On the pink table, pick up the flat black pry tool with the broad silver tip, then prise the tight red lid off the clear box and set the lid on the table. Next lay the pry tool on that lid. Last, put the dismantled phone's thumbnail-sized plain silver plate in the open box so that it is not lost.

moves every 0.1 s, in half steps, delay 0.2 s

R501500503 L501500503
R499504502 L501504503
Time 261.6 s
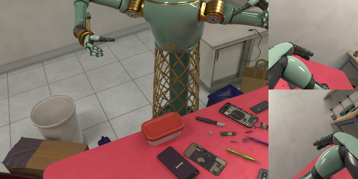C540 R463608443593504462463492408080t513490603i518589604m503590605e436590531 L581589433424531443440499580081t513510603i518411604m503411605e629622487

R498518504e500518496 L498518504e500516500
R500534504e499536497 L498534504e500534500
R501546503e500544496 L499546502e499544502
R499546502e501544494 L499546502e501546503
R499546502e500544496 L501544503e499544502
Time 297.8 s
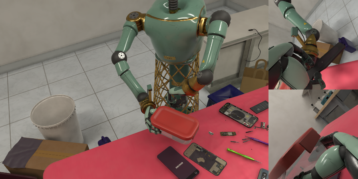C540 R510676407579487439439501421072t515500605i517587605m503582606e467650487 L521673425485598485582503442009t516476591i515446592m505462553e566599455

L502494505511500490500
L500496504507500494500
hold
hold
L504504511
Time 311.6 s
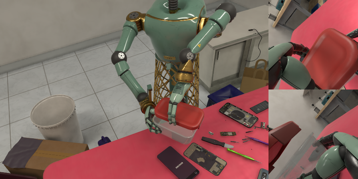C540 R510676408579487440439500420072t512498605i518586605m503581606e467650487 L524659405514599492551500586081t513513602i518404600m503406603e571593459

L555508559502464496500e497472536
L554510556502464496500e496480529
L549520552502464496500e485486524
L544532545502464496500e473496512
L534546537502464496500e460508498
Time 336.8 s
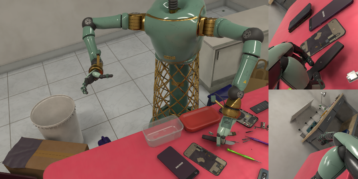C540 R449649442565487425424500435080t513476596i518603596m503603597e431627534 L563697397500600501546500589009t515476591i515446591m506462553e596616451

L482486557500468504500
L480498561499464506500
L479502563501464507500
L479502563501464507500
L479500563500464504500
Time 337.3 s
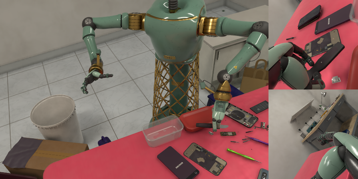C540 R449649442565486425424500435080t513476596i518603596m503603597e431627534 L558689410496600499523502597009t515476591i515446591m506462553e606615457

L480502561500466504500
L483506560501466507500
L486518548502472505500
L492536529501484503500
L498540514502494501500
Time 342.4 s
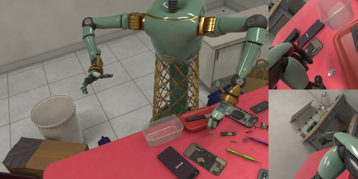C540 R448649442565486425424500435080t513476596i518603596m503603597e431627534 L560691410497600498572503570018t514482591i514439592m505464562e600607456

L497510503t500499499i500502499
L489528504498498499500t500497499i500503499m500500498
L489538504498496499500t500499500i500501500m501500500
L494540504t500498500i500502500m500500499
L497534503m500500501
L499528502
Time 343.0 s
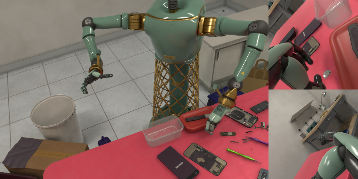C540 R448649442565487425424500435080t513476596i518603596m503603597e431627534 L558696411498600498571503571015t514480590i514441591m505464561e603614455

L501520503
L501516503t500499500i500502500m500500499
L501510503t501500500i500500501m500500501
Lm500500501
Lt500501501i500499500m500500501
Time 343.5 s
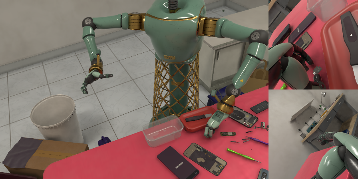C540 R448649442565487425424500435080t513476596i518603596m503603597e431627534 L558703411498600497571504571013t514479590i514443591m505464562e605622454

Lt500501501
hold
Lt500496501i500504501
hold
Li501505500
Lt501497500i501505500
Li501505500
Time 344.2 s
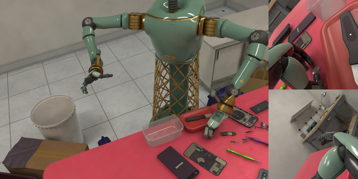C540 R448649442565486425424500435080t513476596i518603596m503603597e431627534 L558703411498600497571504571009t514476590i514445592m505464563e604622454

Li500505500
Lt500498500i500505500
Lt500500501i500502501
Lt500500499i500501499m500500499
Lm500500497
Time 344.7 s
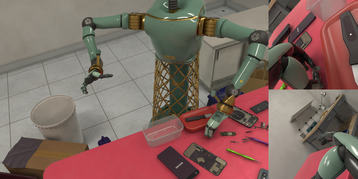C540 R448649442565486425424500435080t513476596i518603596m503603597e431627534 L557704411497600497571504571003t514473590i515451591m505464563e604623454

Lt500498499i500503499
Lm500500497
hold
hold
L503496503
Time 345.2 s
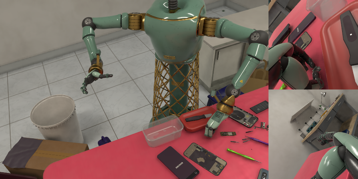C540 R448649442564486425424500435080t513476596i518603596m503603597e431627534 L557704411497600497571504571003t514474590i515452591m505464559e605623454

L503488503
L501484503m500500499
L499480502
L495472502500502500500
L490464502500504500500
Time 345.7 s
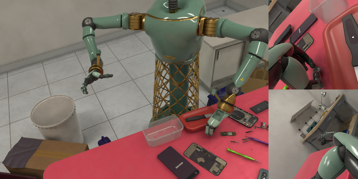C540 R449649442565487425424500435080t513476596i518603596m503603597e431627534 L558701411497600497571504571003t514474590i515452592m505464558e605620454

L483450504500506500500
L477438503500508500500
L469440502500510500500
L457448503501510498500e431450503
L444464504500510500500e437470499
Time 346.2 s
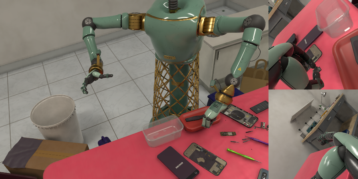C540 R449649442564486425424500435080t513476596i518603596m503603597e431627534 L553688411497600497574504567003t514474590i515452592m505464558e597607455

L435482504500512500500e436488492
L431496503500512500500e438502488
L431502503499510502500e439508489
L431502503499508502500e439512491
L431502503499508502500
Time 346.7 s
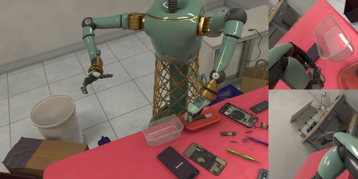C540 R448649442564486425424501435080t513476596i518603596m503603597e431627534 L536681411498600498581503558003t514474590i515452592m505464558e580599455

L431502503499510502500
L431504503499510502500
L431506503500510500500
L438512501500508500500
L455528502499506502500
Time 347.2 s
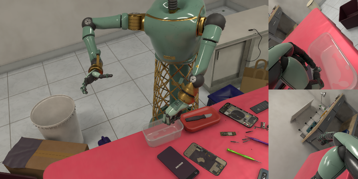C540 R448649442564486425424501435080t513476596i518603596m503603597e431627534 L516682411498600498586503551003t514474590i515452592m505464558e562601455

L475544502
L491552500499502502500
L501554503
L503550503e511548481
L504542502e509544484
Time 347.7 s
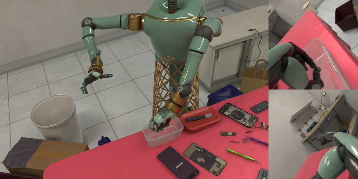C540 R448649442565486425424500435080t513476596i518603596m503603597e431627534 L506693411498600499588503547003t514474590i515452592m505464558e553611453

L506532502e500534491
L505524504
L503512503
hold
hold
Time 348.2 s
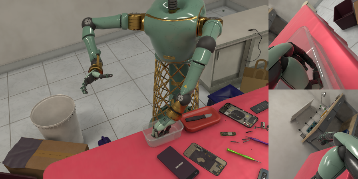C540 R448649442564486425424500435080t513476596i518603596m503603597e431627534 L506702411497600498588503547003t514474590i515452592m505464558e555620450

hold
hold
L505500504
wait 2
L505502504i500502499
Lt500499500i500501500
Lt500501500i500499500
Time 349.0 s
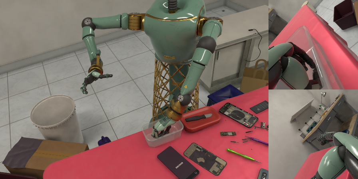C540 R448649442565486425424500435080t513476596i518603596m503603597e431627534 L506702411497600498588503547003t514474590i515452592m505464558e555621449

Lt500503500i500498500
Lt500504501i500496500
L504498502t499505501i499495500
L504480502t499507501i498490500m500500502
L503458503t500507501i499493500m500500503
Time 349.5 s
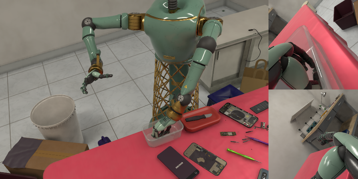C540 R448649442565486425424500435080t513476596i518603596m503603597e431627534 L506703411497600498588503547006t514476590i515451591m505464558e555621449

L504442506t500500499m500500504
L505432504
L506428502t500497499
L512430503497496501500
L536440498491490507500
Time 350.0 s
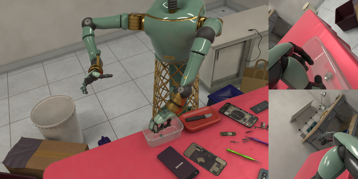C540 R448649442565486425424500435080t513476596i518603596m503603597e431627534 L506690411497600498588503547015t514481590i514442592m505464562e554610453

L560454498486482511500
L572470501484480511500e646504474
L574478502483480510500
L573476497482478512500
L571476496482478512500
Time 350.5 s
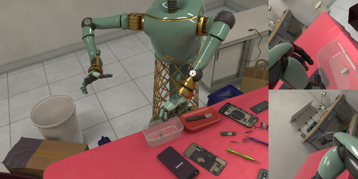C540 R448649442565486425424500435080t513476596i518603596m503603597e431627534 L517675410492599488582514556014t514479590i514442592m505464562e575601453

L560480498483480508500
L545486498489484506500
L524492500494492504500
L509498500
hold
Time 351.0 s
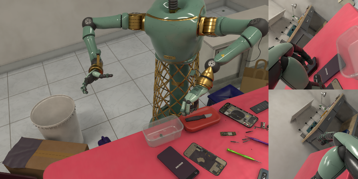C540 R448649442565486425424500435080t513476596i518603596m503603597e431627534 L534669409486594470568531567014t514479590i514442592m505464562e603612456

L501500503
hold
hold
hold
hold
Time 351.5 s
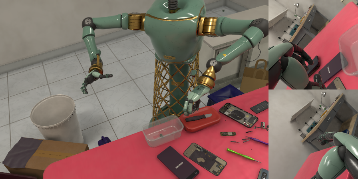C540 R448649442565486425424500435080t513476596i518603596m503603597e431627534 L535669408486594469567532567014t514479590i514442592m505464562e604612457

hold
hold
hold
hold
hold
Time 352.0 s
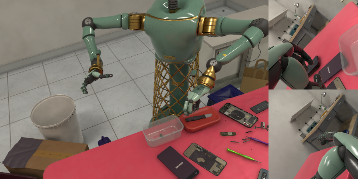C540 R448649442565486425424500435080t513476596i518603596m503603597e431627534 L535669408486594469567532567014t514479590i514442592m505464562e604612457

done
